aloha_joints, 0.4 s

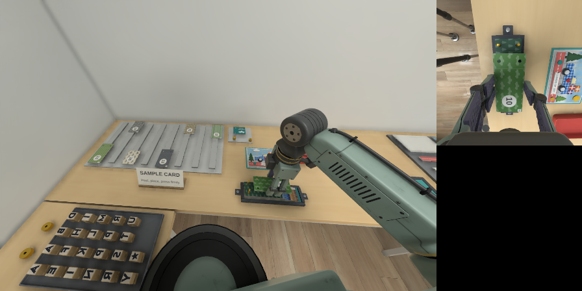R joints 117 96 -73 135 106 -98 -54, 442 -243 885, 0 0 -100, 96 -27 1, 55. Torso joints 605. Base. Head -11 47. Camera 234 -15 1334, 67 -13 -73, -19 -98 0
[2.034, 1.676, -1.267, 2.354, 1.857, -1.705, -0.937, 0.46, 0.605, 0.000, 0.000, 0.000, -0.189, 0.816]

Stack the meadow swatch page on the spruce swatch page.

[2.034, 1.672, -1.272, 2.361, 1.849, -1.705, -0.945, 0.39, 0.605, 0.000, 0.000, 0.000, -0.190, 0.816]
